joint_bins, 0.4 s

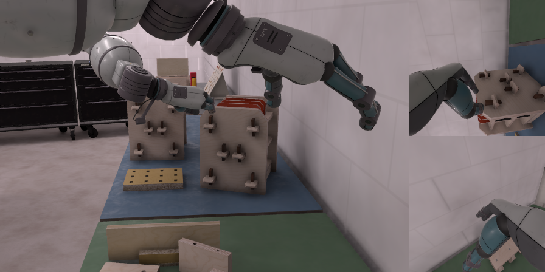R joints 117 61 -105 85 67 -40 97, 905 -433 449, 47 51 -72, 73 -69 -1, 119, tips 21 -14 152, 34 129 154, 9 130 155. L joints 102 46 -108 110 8 -84 41, 788 288 293, 41 78 -47, -91 39 -15, 16, tips 22 -33 153, 23 -85 155, 9 -54 92. Torso joints 542. Base. Camera 704 -1005 565, 7 96 -26, 100 -7 -1

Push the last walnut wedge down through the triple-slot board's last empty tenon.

128 128 128 128 128 128 128 255 128 128 128 128 128 128 128 128 128 140 125 134 148 142 106 122 64 128 136 128 127 120 128 128 128 128 128 128 128 128
